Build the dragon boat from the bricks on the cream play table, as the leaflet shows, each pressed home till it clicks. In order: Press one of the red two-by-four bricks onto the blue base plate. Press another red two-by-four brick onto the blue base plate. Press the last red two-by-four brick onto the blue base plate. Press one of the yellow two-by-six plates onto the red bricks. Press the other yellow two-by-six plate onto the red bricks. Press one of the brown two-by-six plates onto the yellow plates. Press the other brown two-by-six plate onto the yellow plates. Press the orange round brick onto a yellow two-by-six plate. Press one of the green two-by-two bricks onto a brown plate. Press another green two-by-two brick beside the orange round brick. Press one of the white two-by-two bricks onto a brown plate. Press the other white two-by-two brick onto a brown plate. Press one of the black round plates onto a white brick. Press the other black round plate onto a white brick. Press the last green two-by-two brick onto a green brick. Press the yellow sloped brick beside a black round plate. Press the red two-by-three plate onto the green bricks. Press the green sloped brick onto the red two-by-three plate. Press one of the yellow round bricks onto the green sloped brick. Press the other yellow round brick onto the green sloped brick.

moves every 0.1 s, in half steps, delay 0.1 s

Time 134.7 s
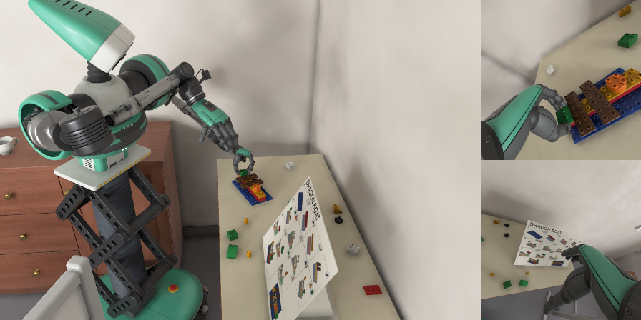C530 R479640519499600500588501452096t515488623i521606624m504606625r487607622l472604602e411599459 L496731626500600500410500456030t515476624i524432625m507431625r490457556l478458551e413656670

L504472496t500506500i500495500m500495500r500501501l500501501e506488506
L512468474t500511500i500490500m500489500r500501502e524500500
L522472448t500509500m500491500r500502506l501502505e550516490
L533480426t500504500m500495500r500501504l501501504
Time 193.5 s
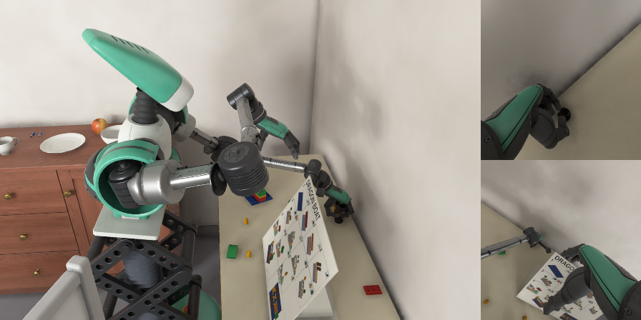C530 R522656531499600500600501503096t515488623i521606624m504606625r487607622l472604602e499617444 L584739554499600500400499507005t518467606i518439608m506457575r490460567l479461560e481685587

L509514505
L507518504
L503518502
L500510500
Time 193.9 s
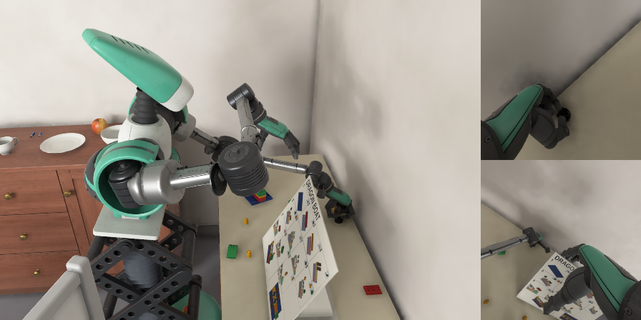C530 R522656531499600500600501503096t515488623i521606624m504606625r487607622l472604602e499617444 L585742555499600500400499508005t518467606i518439607m506457575r490460567l479461560e482684586

hold
L495506501
L493506505
L486506513t500500501i500499502
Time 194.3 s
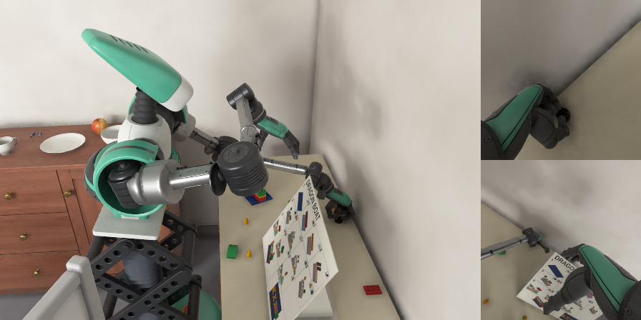C530 R522656531500600500600500503096t515488623i521606624m504606625r487607622l472604602e499617444 L585742555500600500400500508004t518467606i518439607m506457575r490460567l479461560e481685586

L478506518i499499502
L474508522
L472506525e477510535
L467508529
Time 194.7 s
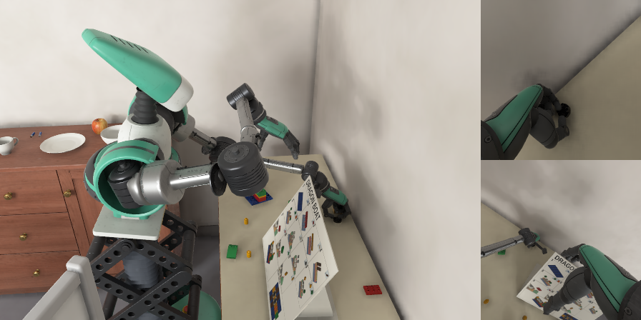C530 R522656531500600500600500503096t515488623i521606624m504606625r487607622l472604602e499617444 L582743558500600500400500508005t518467607i518439608m506457575r490460567l479461560e478687590

L466508531
L464508530
L464508530
L466508531
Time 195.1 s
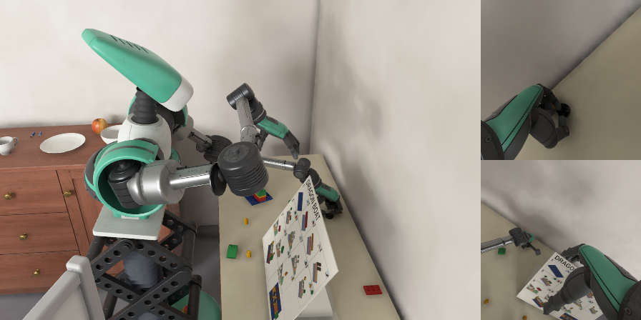C530 R522656531499600500600500503096t515488623i521606624m504606625r487607622l472604602e499617444 L575743564500600500400500508005t518467607i518439608m506457575r490460567l479461560e472689598

L470508529
L473508523
L477508519
L482508515
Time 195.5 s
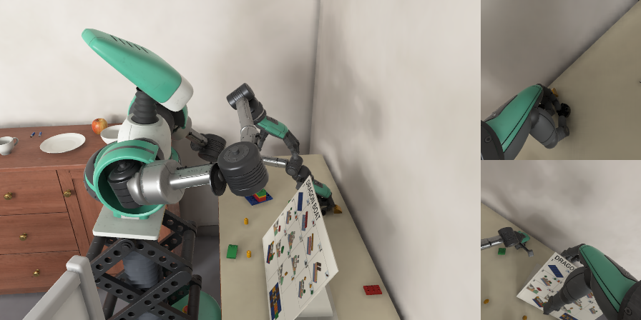C530 R522656531499600500600500503096t515488623i521606624m504606625r487607622l472604602e499617444 L569743569500600500400500508005t518467607i518439607m506457575r490460567l479461560e465691605

L487508511
L493502508
L495496504501500503500
L498488503i500500502
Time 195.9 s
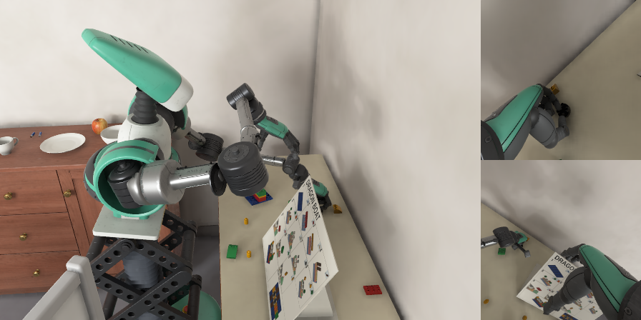C530 R522656531500600500600500503096t515488623i521606624m504606625r487607622l472604602e499617444 L567743571500600500400500508005t518467607i518439608m506457575r490460567l479461560e464691607

L499482502
L500476500i500501499
L498478499
L501486498
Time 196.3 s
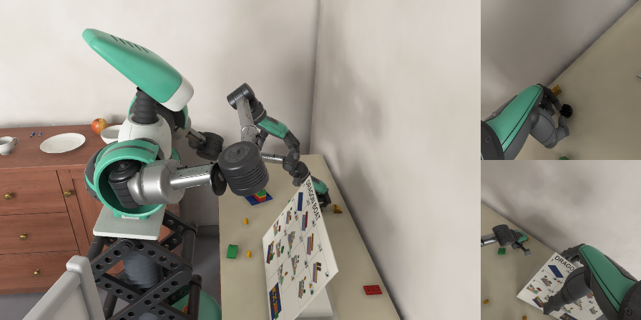C530 R522656531499600500600501503096t515488623i521606624m504606625r487607622l472604602e499617444 L567739571499600500400499508005t518467607i518439609m506457575r490460567l479461560e464690608

hold
hold
hold
hold
L500494500500496500500t499505500i499494500
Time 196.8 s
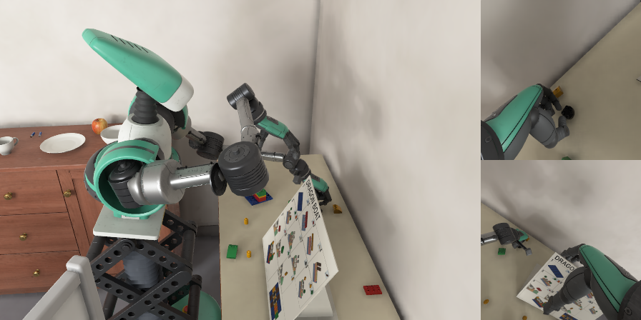C530 R522656531499600500600501503096t515488623i521606624m504606625r487607622l472604602e499617444 L567738571499600500400499508005t518467607i518439608m506457575r490460567l479461560e465690608

L500492500500490500500t499511501i499489500
L501494498500484500500t499512500i499488499
L503498495500480500500t499509500i499492499
L503502495500476500500t499504499
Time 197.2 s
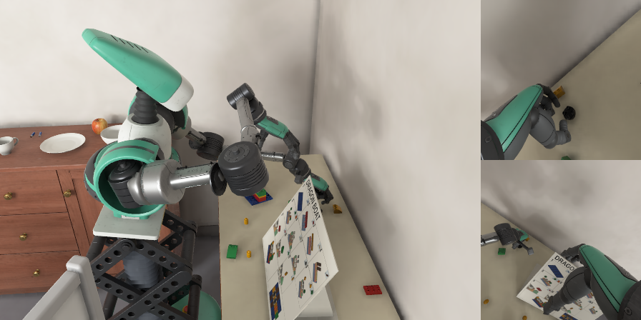C530 R522656531499600500600501503096t515488623i521606624m504606625r487607622l472604602e499617444 L567737571499600500400499501019t517477607i517429608m506457575r490460567l479461560e465690607

L504504498500472500500
L504504498500472500500
L503504499503474499500
L501504498503478499500
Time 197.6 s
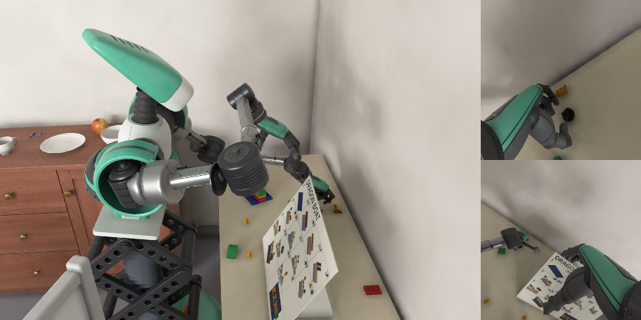C530 R522656531499600500600501503096t515488623i521606624m504606625r487607622l472604602e499617444 L568737570499600499402499482025t516481606i516425607m506457575r490460567l479461560e466692602

L502504497500484500500
L502506497500488500500
L503506499500492500500
L501504498
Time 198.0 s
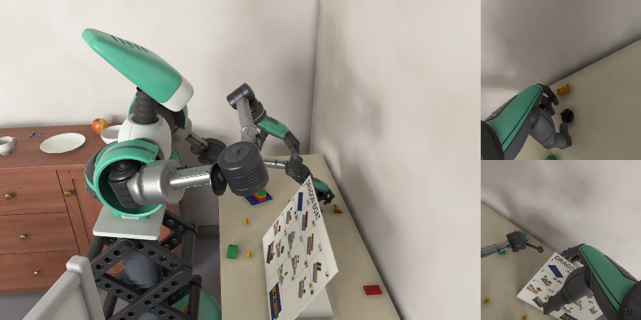C530 R522656531500600500600500503096t515488623i521606624m504606625r487607622l472604602e499617444 L568739570499600500405499468025t516481606i516425607m506457575r490460567l479461560e467693598

hold
hold
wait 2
L500508500t501496500i501505500
L499518502
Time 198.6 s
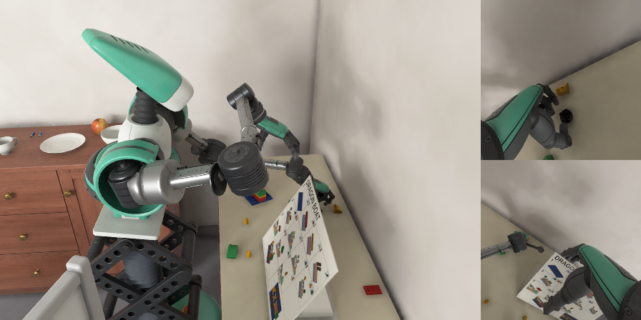C530 R522656531499600500600500503096t515488623i521606624m504606625r487607622l472604602e499617444 L568739570499600500406499467025t516481606i516425607m506457575r490460567l479461560e467693598

L500520500i501505500
L500516500i500505500
L498508499t500498500i500504500
Lt500497500i500505500
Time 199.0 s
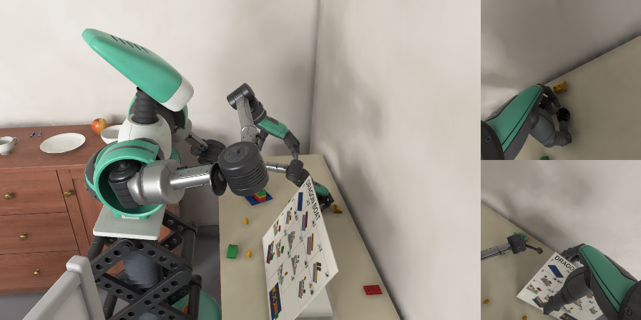C530 R522656531499600500600501503096t515488623i521606624m504606625r487607622l472604602e499617444 L568743570499600500406499467018t517477606i517432607m506457575r490460567l479461560e467694597

L500500500t500496500i500505500
Lt501496500i501505500
Lt501497500i501505500
Lt500497500i500505501
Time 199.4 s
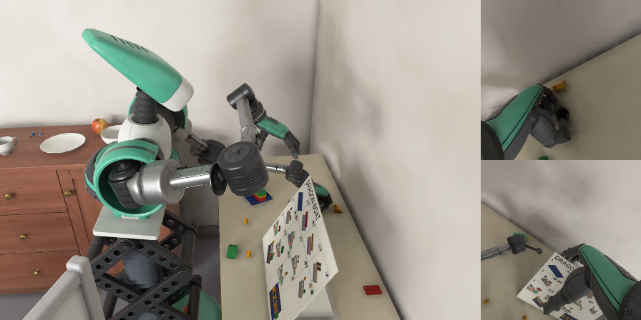C530 R522656531500600500600500503096t515488623i521606624m504606625r487607622l472604602e499617444 L568743570499600500406499467010t517472607i518438607m506457575r490460567l479461560e467694597

Lt500501500i499500500
Lt500498499i500501499m500500499r500500499l500500499
Lt501496497i501503497m500500497r500500497l501500497
Lt500498499i500502499
Lm500500497r500500497l501500497
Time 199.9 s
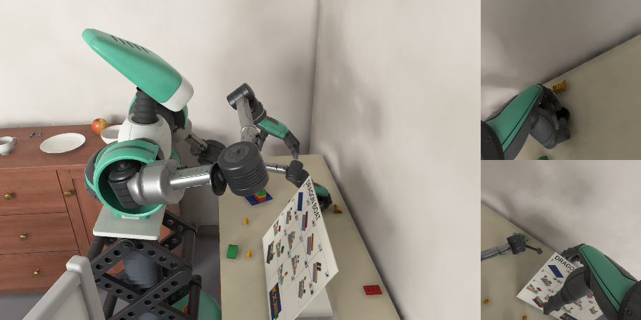C530 R522656531499600500600501503096t515488623i521606624m504606625r487607622l472604602e499617444 L568743570499600500406499467008t518471607i518439608m506457573r490460565l479461559e467694597

Lt499500499m500500497r500500497l500500497
Lm500500497r500500497
Lm500500497r500499498l500499498
L500496500
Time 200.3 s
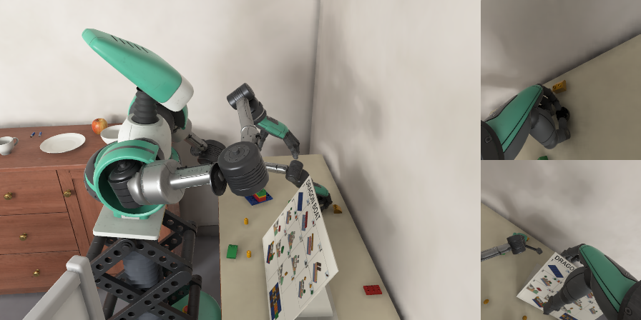C530 R522656531499600500600501503096t515488623i521606624m504606625r487607622l472604602e499617444 L568743570499600500406499467009t517471606i518439607m506457569r490460561l479461555e467694597

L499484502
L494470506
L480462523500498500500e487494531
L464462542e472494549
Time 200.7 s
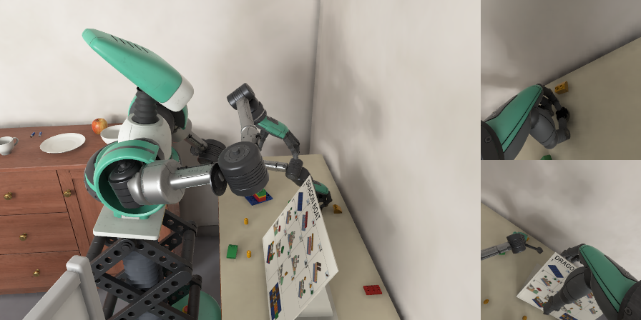C530 R522656531499600500600501503096t515488623i521606624m504606625r487607622l472604602e499617444 L568740570499600500406499467009t517471606i518439608m506457567r490459560l479460554e467693598

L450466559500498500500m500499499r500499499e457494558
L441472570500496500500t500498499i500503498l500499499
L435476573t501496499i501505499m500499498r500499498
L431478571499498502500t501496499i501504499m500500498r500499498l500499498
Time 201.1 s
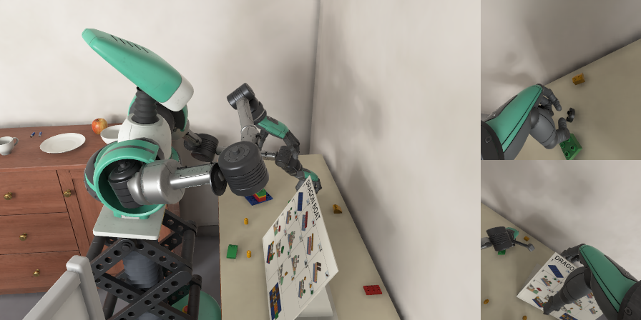C530 R522656531499600500600501503096t515488623i521606624m504606625r487607622l472604602e499617444 L558733582500600500406500465007t517470606i518441607m506456567r490459560l479460554e457692611

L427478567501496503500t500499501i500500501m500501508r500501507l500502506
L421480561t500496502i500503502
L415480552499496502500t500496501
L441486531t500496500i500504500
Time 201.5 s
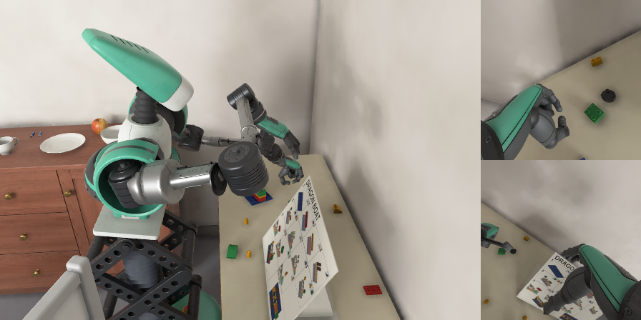C530 R522656531499600500600501503096t515488623i521606624m504606625r487607622l472604602e499617444 L540728598500600500407500463000t518466607i519445608m506457573r490460565l478461559e437685627

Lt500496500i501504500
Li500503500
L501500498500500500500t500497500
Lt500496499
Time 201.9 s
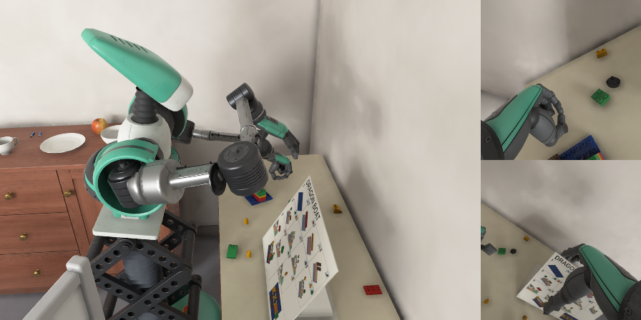C530 R522656531499600500600501503096t515488623i521606624m504606625r487607622l472604602e499617444 L535726601499600499408499462000t518462607i519448608m506457574r490459566l478461559e435683629

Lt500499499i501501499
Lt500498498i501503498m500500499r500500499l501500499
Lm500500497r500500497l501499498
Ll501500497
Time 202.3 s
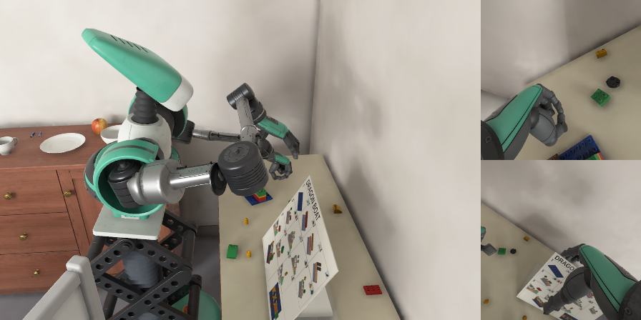C530 R522656531500600500600500503096t515488623i521606624m504606625r487607622l472604602e499617444 L534726601500600499408499462000t518461606i520449608m506457574r490459566l478461559e435683629

L500494500t500500499i500500499l500500499
L500484500t500508502i499490500m500500501r500500501l500500501
L500476500t498516502i497480501m500500503r500500502l500500502
L500472500t499518501i497478500
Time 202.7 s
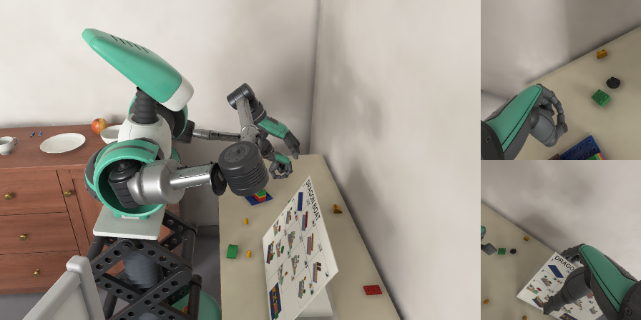C530 R522656531499600500600501503096t515488623i521606624m504606625r487607622l472604602e499617444 L534725601500600499408499462000t518463606i519447607m506457571r490460563l479461557e435683629

L500472500r500500502l500500502
L500478500t500506499i499494499l500500501
L500486500
hold
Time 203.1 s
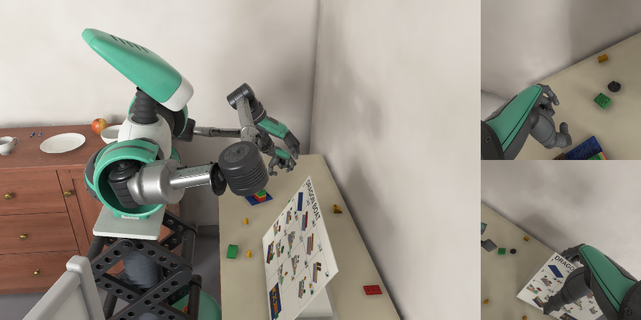C530 R522656531499600500600501503096t515488623i521606624m504606625r487607622l472604602e499617444 L534719601500600499408499462024t516480607i516425607m506457574r490460566l479461560e436682630

hold
hold
B499499505
B496496519
B492493536
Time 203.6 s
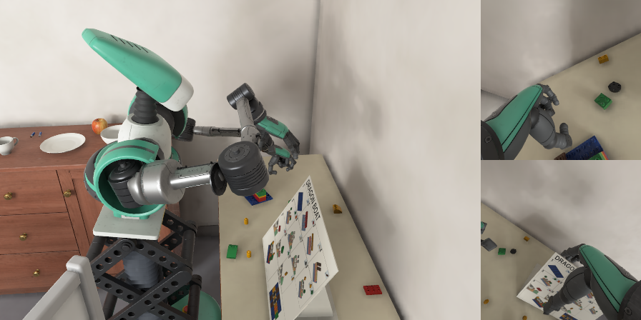C530 R522656532499600500600501505096t515488623i521606624m504606625r487607622l472604602e500617445 L533719602499600499408499460025t516481607i516425607m506457574r490460566l479461560e432682630

B489491546
B489491546
B492494536
B497497518
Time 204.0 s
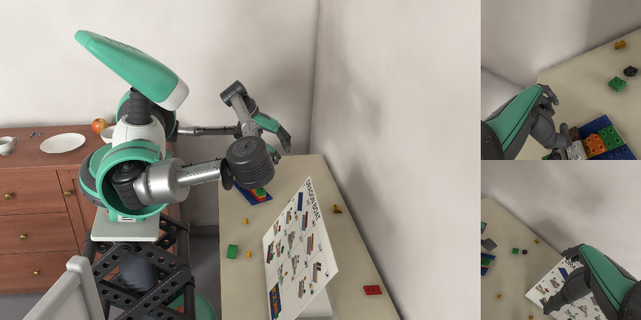C530 R515656540500600500599500516096t515488623i521606624m504606625r487607622l472604602e503617451 L518719611500600499413499450025t516481607i516425607m506457574r490460566l479461560e417682628

hold
hold
hold
hold
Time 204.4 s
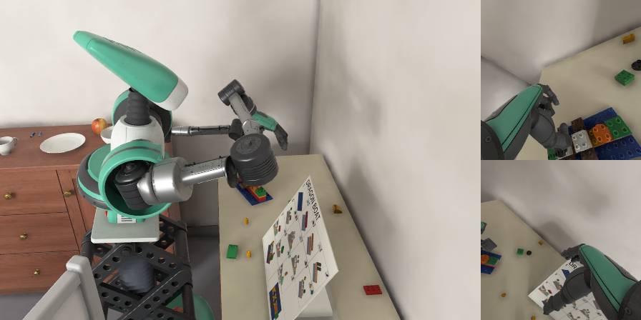C530 R514656543499600500598501519096t515488623i521606624m504606625r487607622l472604602e505617454 L515719614500600499415499447025t516481607i516425607m506457574r490460566l479461560e413682627

hold
hold
hold
R509502486500496500500 L512496494
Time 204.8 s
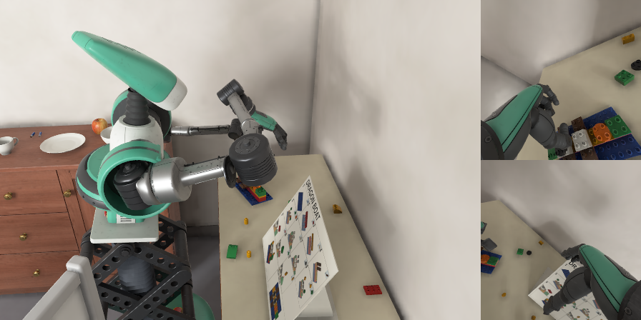C530 R514656543500600500598500519096t515488623i521606624m504606625r487607622l472604602e504617453 L515719614500600499415499447025t516481607i516425607m506457574r490460566l479461560e413682627

R513504472500492500500 L529492487
R523506456500486500500 L548500479
R529510446500478500500 L564512472500498500500
R535512435500470500500 L577522462
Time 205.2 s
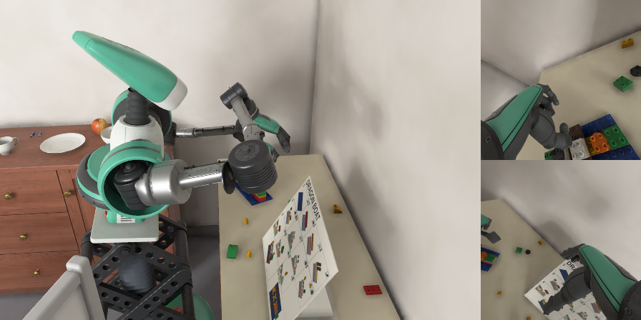C530 R517657536500600500596500528096t515488623i521606624m504606625r487607622l472604602e503620442 L523719611499600499415499447025t516481607i516425607m506457574r490460566l479461560e423686622

R537512429500468500500 L583528454
R538514425500466500500 L581530445501498498500
R538514425500466500500 L574532434
R537512429500468500500 L560532423
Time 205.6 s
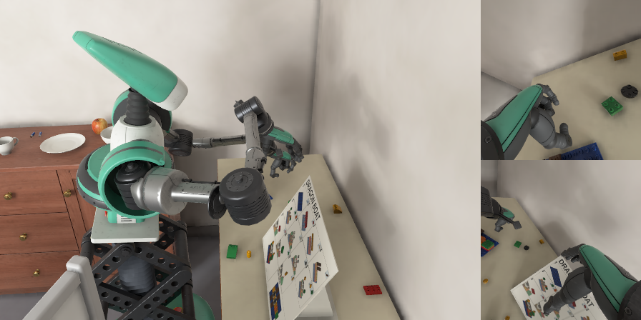C530 R524659523500600500588500548096t515488623i521606624m504606625r487607622l472604602e498626426 L538724602499600499416498446025t516481607i516425607m506457574r490460566l479461560e437690614

R533510437500470500500 L550532417
R527510445500474500500 L538532415500498497500
R524508455500480500500 L530530419e537504448
R516506467500488500500 L524528429e530502457
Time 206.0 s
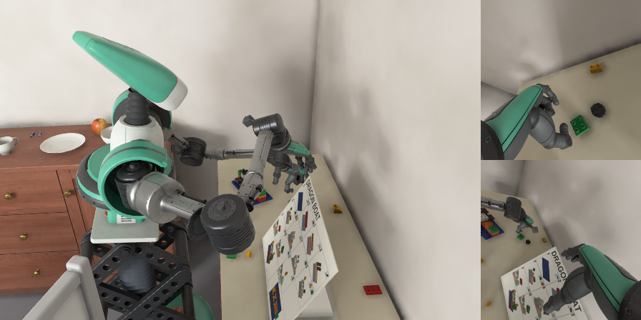C530 R532662509500600500575500566096t515488623i521606624m504606625r487607622l472604602e490631412 L550731584499600499416499446025t516481607i516425607m506457574r490460566l479461560e449693600

R510504478500494500500 L519526445
R506502489 L510524469
R503498497 L504520488
L500512497
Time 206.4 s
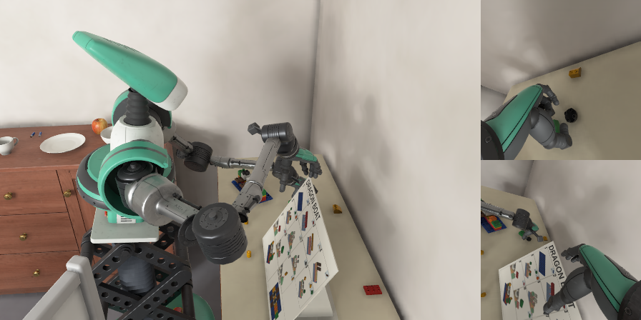C530 R535663504500600500571500571096t515488623i521606624m504606625r487607622l472604602e487633409 L554738572500600500416500445025t516481607i516425607m506457574r490460566l479461560e454694592

hold
hold
hold
L500500500
hold
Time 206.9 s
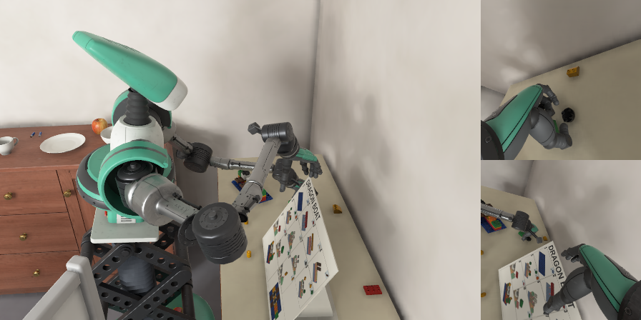C530 R535663504500600500571500571096t515488623i521606624m504606625r487607622l472604602e487633409 L554739572500600499416500445025t516481607i516425607m506457574r490460566l479461560e454694592

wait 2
L503508497t501495500i501505500
L505518494
L504520495t500496500i500505501
L503516497i500505501
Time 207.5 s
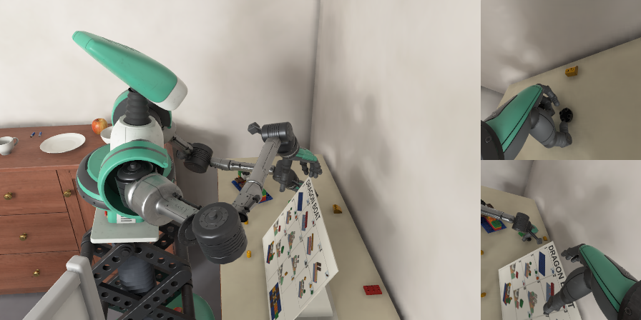C530 R535663504500600500571500571096t515488623i521606624m504606625r487607622l472604602e487633409 L555741571500600499416500445019t517477607i517429607m506457574r490460566l479461560e455694591

L500510500i501505500
Lt501498500i501506500
L500500500t501497500i501506500
Lt500496500i500505500
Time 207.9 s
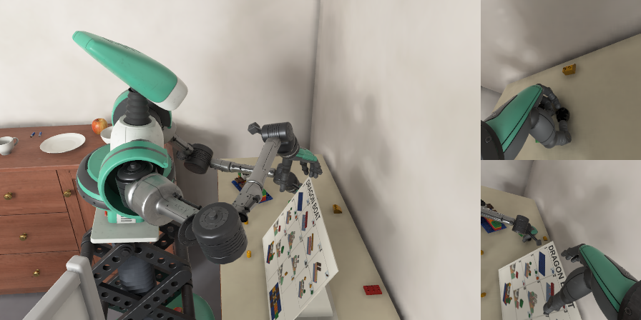C530 R535663504500600500571500571096t515488623i521606624m504606625r487607622l472604602e487633409 L555743571500600499416500445015t517475607i518435608m506457574r490460566l479461560e455694590

Li500500499
Lt500499499i500502499r500500499
Lt501496498i501505498m500500497r500500497l500500498
Lt501496498i501506498l501500497
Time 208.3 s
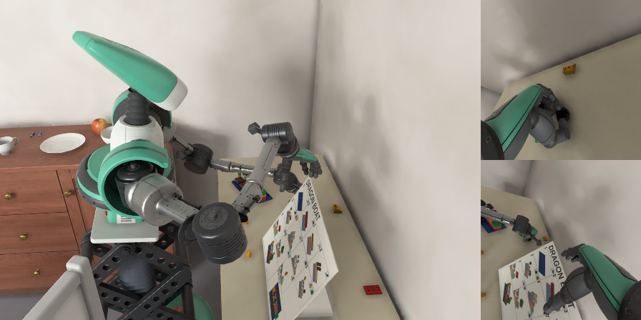C530 R535663504500600500571500571096t515488623i521606624m504606625r487607622l472604602e487633409 L555743571500600499416500445009t517472606i518439607m507457574r490459566l479461559e455694590

Lt500499500i500500501m500500501r500500501l500500501
Lt500498499i501503499m500500501r500500501l500500501
Lt500496497i501505497m500500498r499500498l500499498
hold
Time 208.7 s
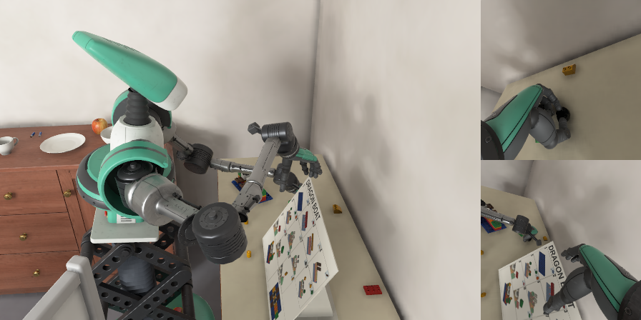C530 R535663504500600500571500571096t515488623i521606624m504606625r487607622l472604602e487633409 L555743571500600499416500445008t518471607i518439608m507457573r491460565l479461559e455694590

Lt500496498m500500497r500500497
Lm500500497r500500497l501499498
L499498502m500500497l501499498
L497486503t499497498m500500497r500500497l500500498
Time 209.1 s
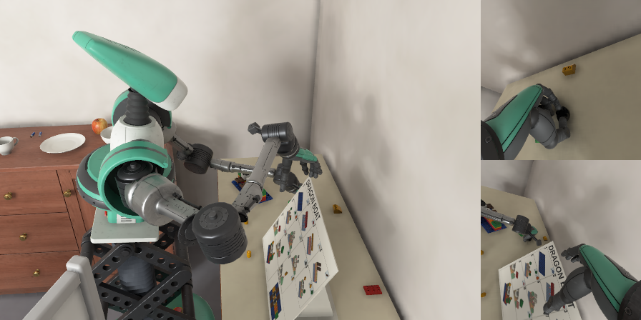C530 R535663504500600500571500571096t515488623i521606624m504606625r487607622l472604602e487633409 L555743571500600499416500446008t518470607i518438608m507457569r490460561l479460556e455694590

L498470509m500500497r500499497l500500498
L494462529
L487462554500502500500t499498498i501505498m500499497r500499498l500499498
L482466576500504500500t499500499i500503499m500499499r500499499
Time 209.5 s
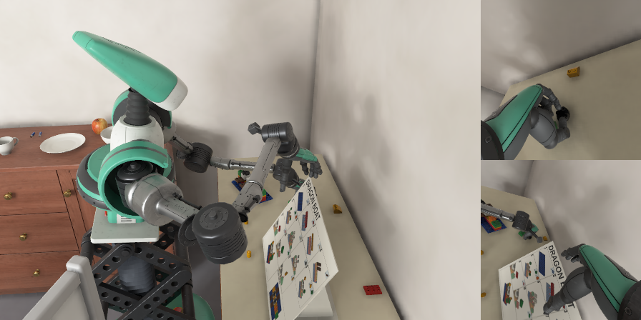C530 R535663504500600500571500571096t515488623i521606624m504606625r487607622l472604602e487633409 L555738574500600499416500446008t518470607i518438608m507457565r490459558l478459553e454694593

L481472590500506500500m500499501r500499500l501500500
L477476595499506502500i501504498m500500502r500500501l501501501e467484563
L468478593499506502500r500500502l500501502e461482564
L456476586500504500500e448484561
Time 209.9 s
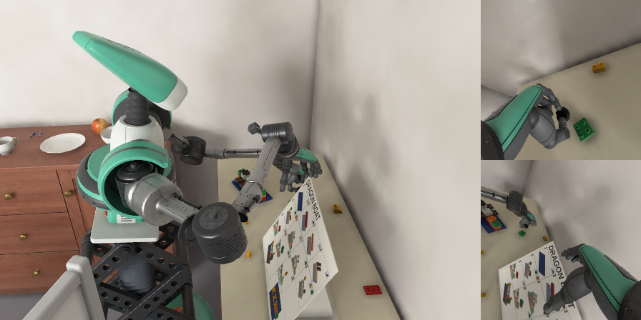C530 R535663504500600500571500571096t515488623i521606624m504606625r487607622l472604602e487633409 L549731595500600499414499449009t517471607i518439608m507456565r490458558l479459553e444691608

L441476576500504500500
L423476556500506500500t500498499m500500501
L411476536502506501500t500497498
L406478517502504501500i501504498m500500499r500500499l501499499
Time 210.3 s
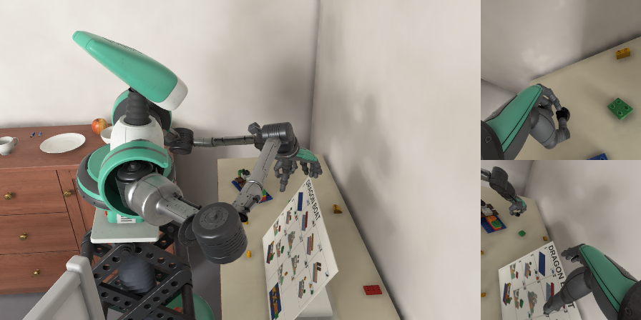C530 R535663504500600500571500571096t515488623i521606624m504606625r487607622l472604602e487633409 L537727608500600499412500452009t517471607i518439608m507456566r490458559l478460554e433688618

L405480503499504502500t500497498i501505498m500500498r499499498l500499498
L406484496499506502500t500496498i501506497m500500497
L410490494i501507497m500499498r500499498
L425498493499504502500t500496497l500500499
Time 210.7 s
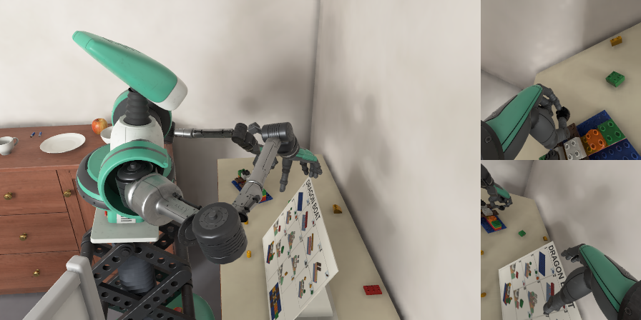C530 R535663504500600500571500571096t515488623i521606624m504606625r487607622l472604602e487633409 L517722610501600500410501456008t517470607i518438608m507456564r490457557l478459552e413681627

L443504495
L467512496
L487518500
L497514500
